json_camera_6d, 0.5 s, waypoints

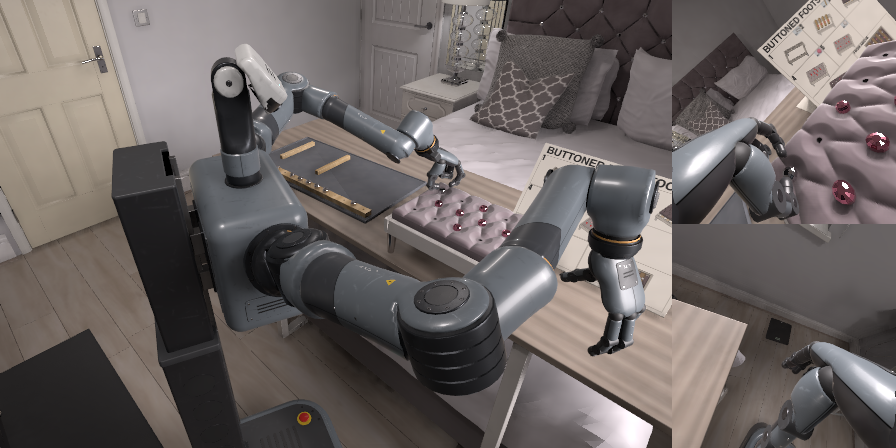R 414 139 714, -14 50 85, 34 83 -44, 96, tips 17 -13 122, 29 102 125, 6 107 124, -18 107 121. L 304 -104 1236, 2 82 57, -89 27 -36, 16, tips 17 -24 107, 26 -68 109, 6 -44 66, -13 -42 60. Base. Camera 767, -2 -83 -56
{"right": {"position": [0.414, 0.139, 0.714], "rotation": [0.928, -0.231, 0.291, 0.344, 0.832, -0.436], "gripper": 0.096, "thumb": [0.017, -0.013, 0.122], "index": [0.029, 0.102, 0.125], "middle": [0.006, 0.107, 0.124], "ring": [-0.018, 0.107, 0.121]}, "left": {"position": [0.304, -0.104, 1.236], "rotation": [0.452, 0.502, -0.737, -0.892, 0.274, -0.360], "gripper": 0.016, "thumb": [0.017, -0.024, 0.107], "index": [0.026, -0.068, 0.109], "middle": [0.006, -0.044, 0.066], "ring": [-0.013, -0.042, 0.060]}, "base": [0.000, 0.000, 0.000]}

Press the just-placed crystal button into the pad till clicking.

{"right": {"position": [0.415, 0.139, 0.715], "rotation": [0.928, -0.231, 0.291, 0.344, 0.832, -0.436], "gripper": 0.096, "thumb": [0.017, -0.013, 0.122], "index": [0.029, 0.105, 0.123], "middle": [0.006, 0.107, 0.124], "ring": [-0.018, 0.107, 0.121]}, "left": {"position": [0.321, -0.103, 1.250], "rotation": [0.452, 0.496, -0.741, -0.891, 0.274, -0.361], "gripper": 0.016, "thumb": [0.017, -0.024, 0.107], "index": [0.025, -0.068, 0.109], "middle": [0.006, -0.044, 0.074], "ring": [-0.013, -0.040, 0.066]}, "base": [0.000, 0.000, 0.000]}
